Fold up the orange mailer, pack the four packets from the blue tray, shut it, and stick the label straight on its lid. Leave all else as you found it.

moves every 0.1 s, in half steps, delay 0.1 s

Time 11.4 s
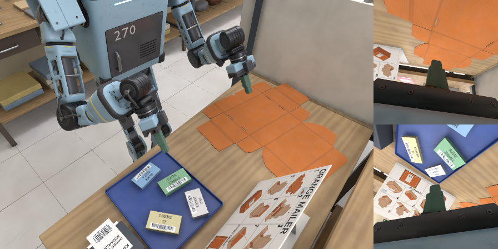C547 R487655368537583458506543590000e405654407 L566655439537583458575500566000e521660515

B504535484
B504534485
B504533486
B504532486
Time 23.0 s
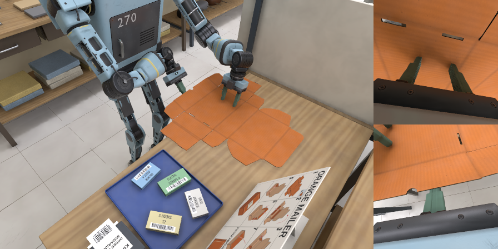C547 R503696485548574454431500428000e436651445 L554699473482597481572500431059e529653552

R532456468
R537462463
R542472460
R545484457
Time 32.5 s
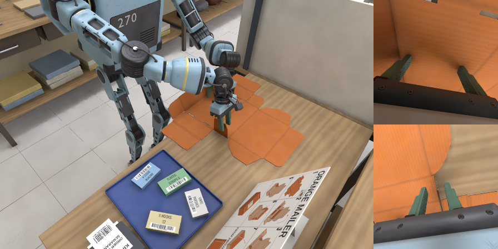C547 R542685420515598486431500428036e459614433 L541699474482597481572500430100e523658555

hold
R502502498500500500496
hold
R502502498500500500496
R500502498500500500496
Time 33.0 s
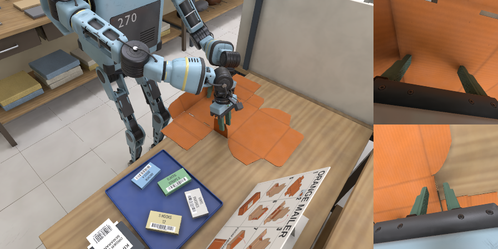C547 R542685420515598486431500428032e459614433 L541699474482597481572500430100e523658555

R500500498500500500496
R500502498500500502496
R502502498500500500496
R502502500500500500496
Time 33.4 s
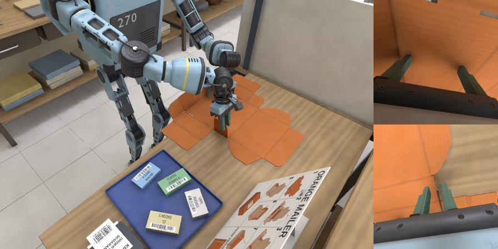C547 R542685420515598486431500428024e459614433 L541699474482597481572500430100e523658555

R500502498500500500496
R502502500500500500496
R502502498500500500496
R502502498502500500496
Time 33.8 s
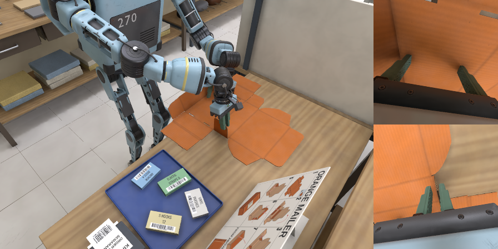C547 R542685420515598485431500428016e459614433 L541699474482597481572500430100e523658555

R500500498502500500496
hold
R500502498500500500497
hold
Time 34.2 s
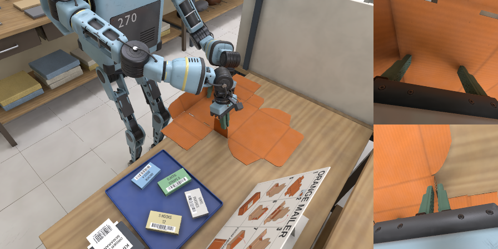C547 R542685420515598486431500428010e459614433 L541699474482597481572500430100e523658555

R500500502498500500497
R491490514497500497500
R475482527493500494500
R465478537494500492500e457496447
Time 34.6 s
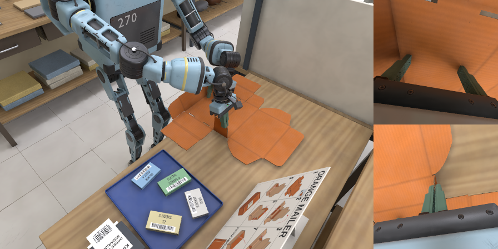C547 R541684421516597484431500428002e457615430 L541699474482596481571500430099e523658555

R462484543495500493500
R463492547495498493506
R462500551497496493500
R460512549497496493506
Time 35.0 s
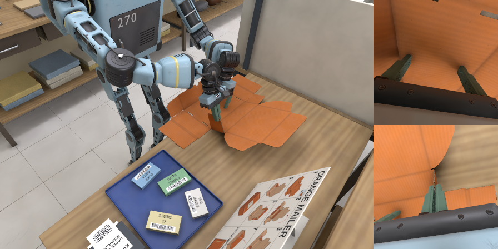C547 R533680427524594476430499429003e448615420 L540699473482596481571500430099e523658555

R463524547497496493500
R466536544497496493500
R470544541495496493500
R475552531495496493506
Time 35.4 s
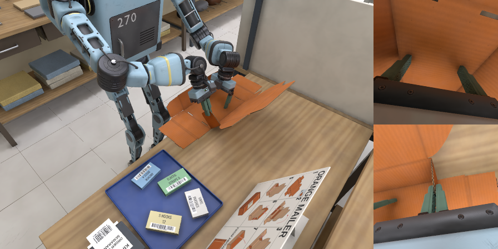C547 R525682436530591471430500428004e442618417 L540699473482596481571500430099e523658555

R482554525495498495500
R488548516497498495500
R495540513497496495500
R501528506
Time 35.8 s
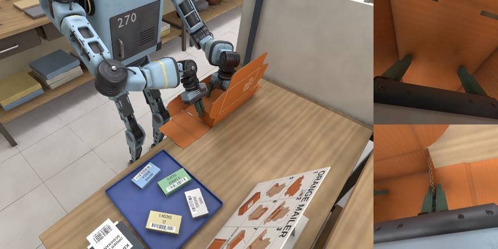C547 R520691441534587465430499429004e440624418 L540699473482596481571500430099e523658555

R503516503
R506508499502498498500
hold
hold
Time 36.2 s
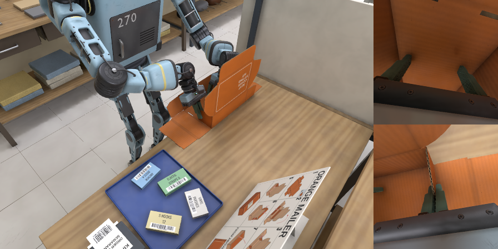C547 R519693442536587465430499428003e439625419 L540699473482596481571500430099e523658555

R504512501502498500490 L502516500
R502516498 L500514500
R495516493 L492514492
R484514482 L480514481
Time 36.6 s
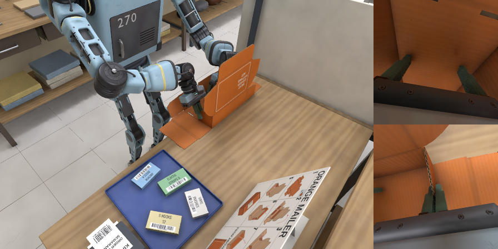C547 R519694441536586464430500428002e439626419 L541699473482597481572500430100e523658555

R474514472 L468514470
R466514468 L464514467
R466514470 L466512470
R471514475 L471512475
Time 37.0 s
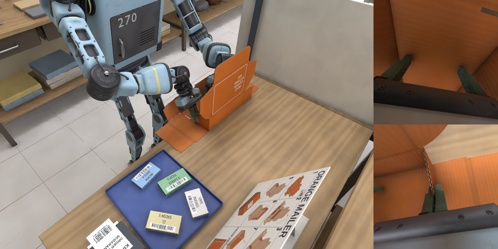C547 R514694436537586465431500427002e433625415 L535699468482597481572500430100e521658551

R481514485 L481512483
hold
L495512495500502502500
hold
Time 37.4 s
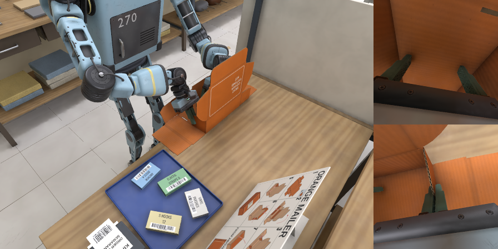C547 R512694434537586465431500427002e430625412 L533699466482597481572500430100e519658548

hold
L498482500500502502460
L503454505498504500460
L521452515490510492460
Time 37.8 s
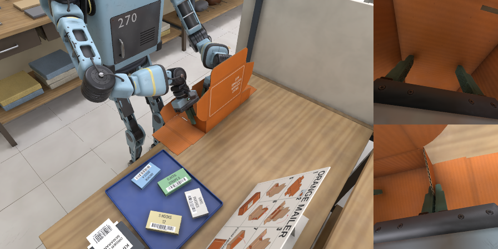C547 R512694434538586465431500427002e430625412 L532696466482597481571500429083e520658548

L531474527485520486460e515502544
L538488533481524483460
L540490533481524483460
L539490535481524483468
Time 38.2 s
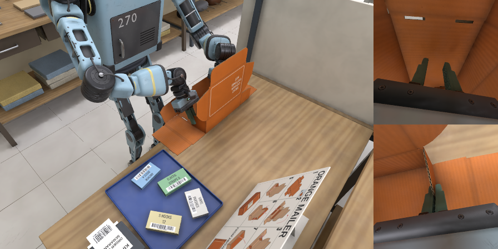C547 R512694434537586465431500427002e430625412 L539690472489595472559483421025e523658557

L539490535481524483500
L539492535481524483500
L539492535483524484500
L539492535483524484500
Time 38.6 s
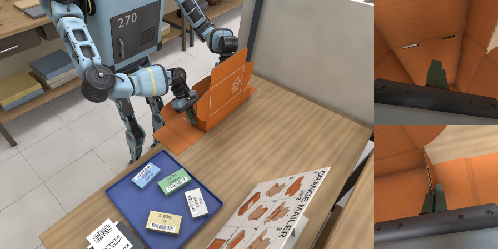C547 R512694434537586465431500427002e430625412 L548687480495592460540465415000e527656571

L539492535481524483500
L542494532481524483500e503486558
L541496526481524483500
L545500520481524483500
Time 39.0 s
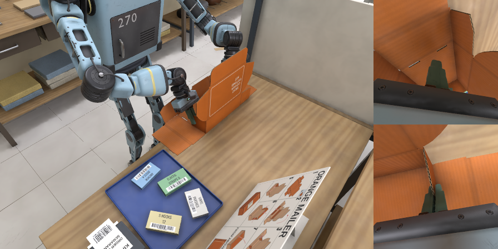C547 R512694434537586465431500427002e430625412 L557685487498586448518449416000e530653585

L546502514481524483500
L549506509482524482500
L550508505482524482500
L553510502481524483500
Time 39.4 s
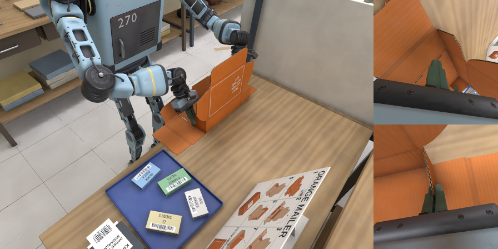C547 R512694434537586465431500427002e430625412 L567685490498578437495437422000e532649593

L556512498481524483500
L554512496482522482500
L554514489482522482500
L557518474487518487500
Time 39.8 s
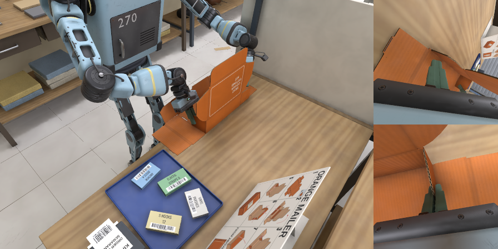C547 R512694434537586465431500427002e430625412 L579688490496568427473429435000e534647592

L553522457492512492500
L518520438495506495500
L480516436
L459510472501502494500
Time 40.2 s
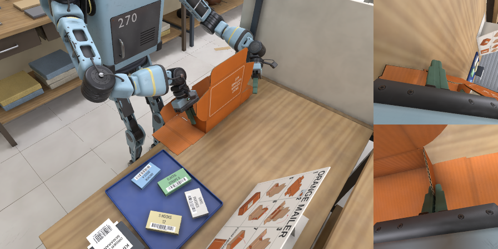C547 R512694434537586465431500427002e430625412 L586692480493564423464427442000e537648579

L453504516502502490500
L449504534502504484500
L445502525501508478500
L444502512502510474500
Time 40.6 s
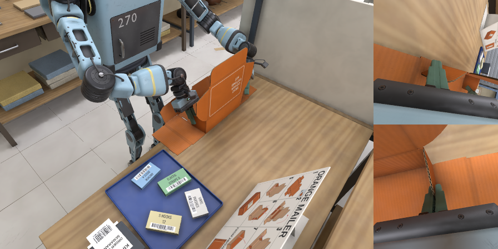C547 R512694434537586465431500427002e430625412 L576692482498565424455431442000e533650585

L442502501500510471500e468512532
L442500493500510471500
L444500483500508471500
L448502474502508474500
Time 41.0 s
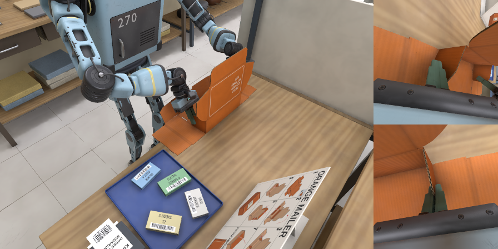C547 R512694434538586465432500427002e430625412 L563692482507565425437444446000e526653592

L453502465501508478500
L460502452500508484500e475526466
L471500444500504490500
L485500441501502494500
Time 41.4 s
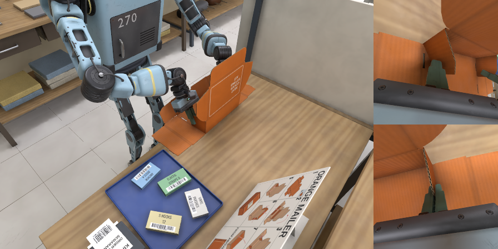C547 R511694434537586465431500427002e430625412 L554693473513564425427455449000e521657589

L496500444
L506500454
L510502465
L508500481e512494484
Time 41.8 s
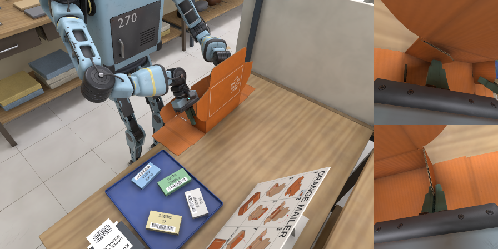C547 R511694434537586465431500427002e430625412 L553693462514564425426456449000e520660578

hold
hold
L500504500
hold
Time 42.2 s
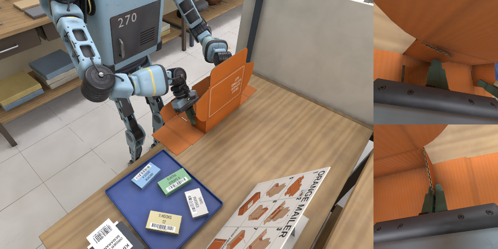C547 R511694434537586465431500428002e430625412 L554692461514564425426456449000e522659576

hold
hold
L502502498
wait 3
L489484530500500500540
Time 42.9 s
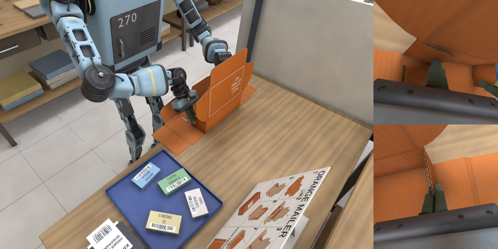C547 R511694434537586465431500428002e430625412 L554693461514564425426456449000e522659576

L480464563
L485446568
L494432554e510480556
L500426547e516478547
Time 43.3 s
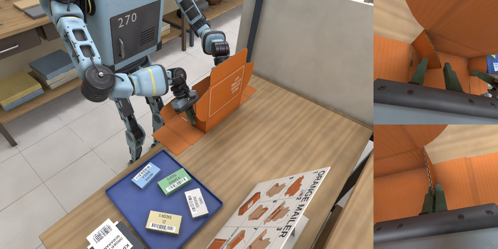C547 R511694434537586465431500428002e430625412 L551683473514564425426457449040e522657587

L501432549504500501500e521472544
L496464573516500504500e521466554
L489498594528500504500e519458562
L485518605536500506500e516454565
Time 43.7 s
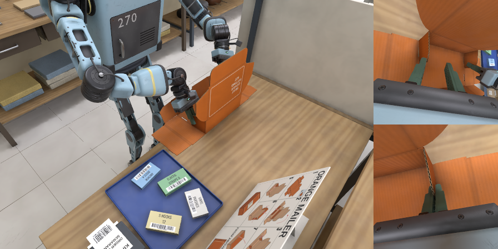C547 R511694434537586465431500428002e430625412 L550673487513570430427460445040e526651598

L485518605536500506500e515450561
L484520607538500504500e514446558
L484520607538498504500e514442554
L485522603538498504500e512444548
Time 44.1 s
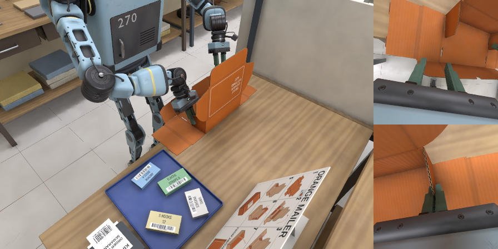C547 R511694434537586465431500428002e430625412 L546676511511587451428473436040e529640612

L485530593536500506500e508454537
L485552556524500503500e493492515
L487574513514500501500
L503576470
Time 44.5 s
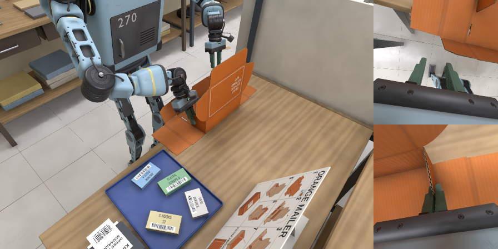C547 R511694434537586465431500428002e430625412 L542686527509595471429486431040e529632619

L521558441
L531526443
L535494455
L534478458e516516454
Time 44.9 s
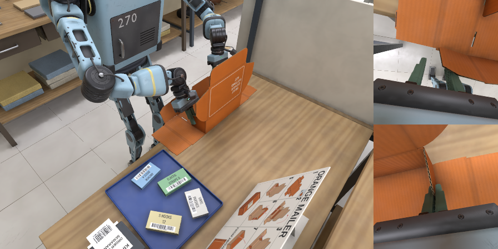C547 R511694434537586465431500428002e430625412 L547695516509596473429487431040e529643608

L527476455e513518452
L515476450
L506480448
R496512499501500504500 L494484445
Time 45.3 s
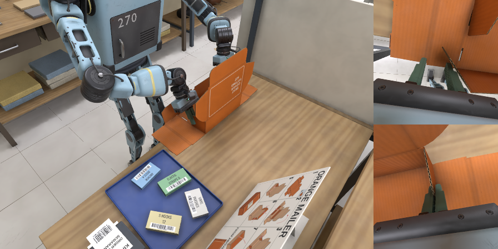C547 R511694434537586465431501428002e429625412 L552690506509596473429487431040e532646598

L483488449
L474492453
L465498457
L456504466
